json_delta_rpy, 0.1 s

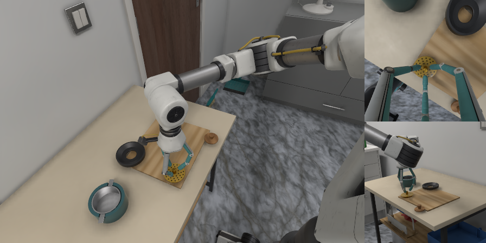R 423 -59 50, 3 1 -100, 23 -97 0, 29, tips 0 -21 199, 18 11 200, -18 11 199. Camera 157 227 680, 42 -56 -72, -83 -56 -5

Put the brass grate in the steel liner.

{"arm": {"position": {"x": -0.2, "y": 0.0, "z": -1.8}, "grip": 0.12, "thumb": {"thumb_x": 0.0, "thumb_y": 1.5, "thumb_z": 0.0}, "middle": {"middle_x": 1.0, "middle_y": -0.5, "middle_z": 0.0}}}
